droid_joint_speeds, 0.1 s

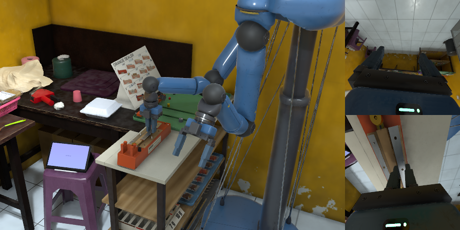R joints -38 29 72 0 -101 -41, 495 107 113, -1 0 -100, -98 19 1, 18. L joints 66 -7 145 0 -104 0, 227 544 278, 23 51 -83, -91 41 0, 94. Torso joints 701. Base. Camera 44 1523 932, 21 -87 -45, -97 -25 2

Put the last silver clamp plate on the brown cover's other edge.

[-0.01, 0.01, -0.11, 0.00, 0.10, 0.01, 0.87, 0.01, 0.00, -0.01, 0.01, 0.00, 0.00, 0.00, 0.000, 0.000, 0.000, 0.00]
